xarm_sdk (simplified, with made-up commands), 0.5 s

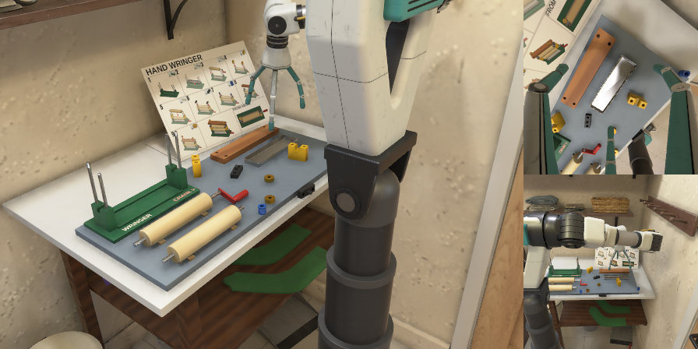R 544 -449 146, 11 -4 -99, -99 -6 -11, 175, tips 0 -96 200, 83 48 200, -83 48 200. Base. Camera -306 624 706, 56 -67 -49, -77 -63 -3
arm.set_servo_cartesian([543.9, -449.0, 146.1, -173.9, -2.7, -86.5])
arm.set_gripper_position(850)
arm.move_thumb(0.0, -96.2, 199.6)
arm.move_index(83.3, 48.0, 199.6)
arm.move_middle(-83.2, 48.0, 199.6)
base.move(0.0, 0.0, 0.0)

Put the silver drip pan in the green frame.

arm.set_servo_cartesian([525.0, -444.0, 150.0, -180.2, 0.3, -89.1])
arm.move_index(83.2, 48.0, 199.6)
arm.move_middle(-83.2, 47.9, 199.6)
base.move(0.0, 0.1, 0.0)
